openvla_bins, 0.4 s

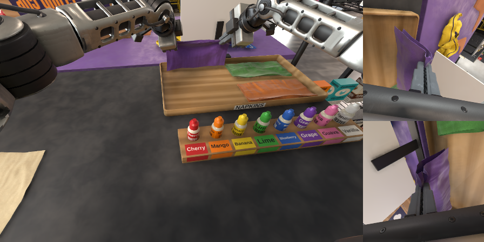R 154 -300 578, -35 -5 94, 9 99 8, 2. L -28 -283 560, 16 -10 98, -9 -99 -9, 3. Base. Head -8 48. Camera 366, 0 -67 -74

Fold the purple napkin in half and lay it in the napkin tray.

129 138 127 123 128 128 0 129 138 127 123 128 128 13 128 128 128 128 128
